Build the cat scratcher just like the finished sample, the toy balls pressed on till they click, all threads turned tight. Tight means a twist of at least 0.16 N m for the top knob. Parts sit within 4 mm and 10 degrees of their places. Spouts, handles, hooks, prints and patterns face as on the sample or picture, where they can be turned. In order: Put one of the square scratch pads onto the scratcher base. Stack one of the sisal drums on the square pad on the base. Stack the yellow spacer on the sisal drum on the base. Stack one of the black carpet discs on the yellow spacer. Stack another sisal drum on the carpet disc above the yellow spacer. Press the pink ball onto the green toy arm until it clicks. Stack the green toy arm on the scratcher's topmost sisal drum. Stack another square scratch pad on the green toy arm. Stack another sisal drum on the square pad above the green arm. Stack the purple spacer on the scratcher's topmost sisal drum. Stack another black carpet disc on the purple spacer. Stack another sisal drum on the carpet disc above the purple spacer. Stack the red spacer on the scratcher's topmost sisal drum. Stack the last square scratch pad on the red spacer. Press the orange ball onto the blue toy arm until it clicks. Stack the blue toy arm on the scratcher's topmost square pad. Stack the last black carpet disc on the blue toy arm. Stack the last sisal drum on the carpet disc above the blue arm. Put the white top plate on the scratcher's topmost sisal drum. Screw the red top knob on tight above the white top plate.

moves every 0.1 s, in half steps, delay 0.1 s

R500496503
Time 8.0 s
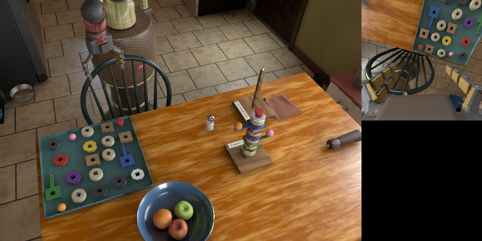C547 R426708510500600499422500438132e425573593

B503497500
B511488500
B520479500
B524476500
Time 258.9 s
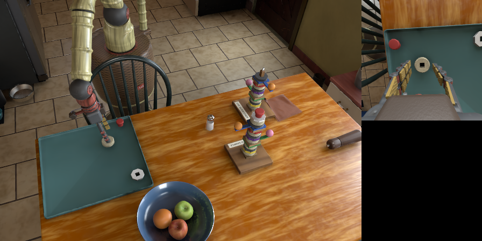C547 R421764476516599506533500406065e416623548

R499518499500498500500
R497530500
R499534501500500500460
R499532504499500499460
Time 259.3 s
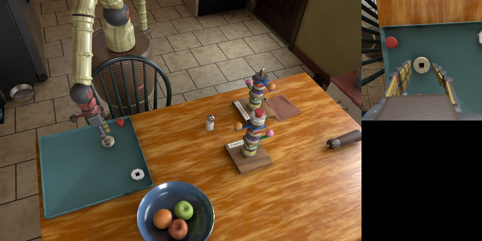C547 R421771475516598506533500406065e415627544

R500522503499500499460
R500510503
hold
R500496503500500500460
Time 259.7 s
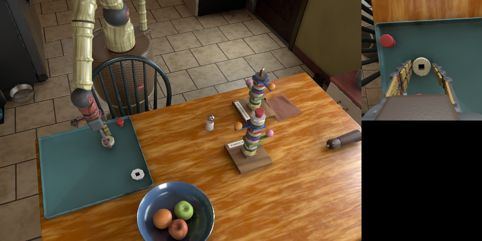C547 R421775475517598506534500406060e415629543

R500496503500500500460
R499496501500500500490
R499496501499500501490
R500496503499500501490
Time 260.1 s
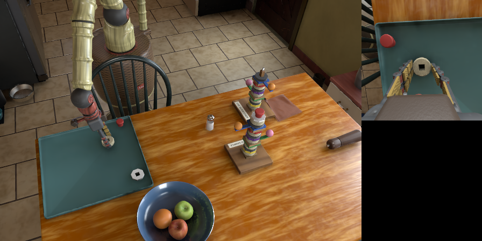C547 R421774475517598506534500406054e415630543

R502496504500500500500
hold
hold
hold
R500484503
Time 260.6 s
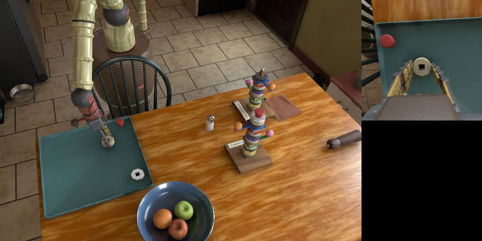C547 R421774475516598506533500406053e415629543

R500466503
R501440501
R507422504
R523410510
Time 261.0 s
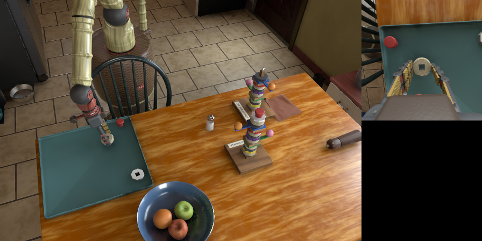C547 R421768475516598505533500406053e415625546

R542406516
R563416522
R578434527
R589450529
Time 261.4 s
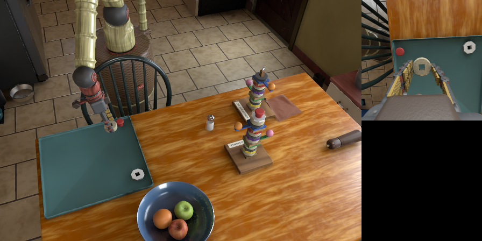C547 R432748479516599505533500406053e422613558

R595458532
R597462533
R597462533
R598462535
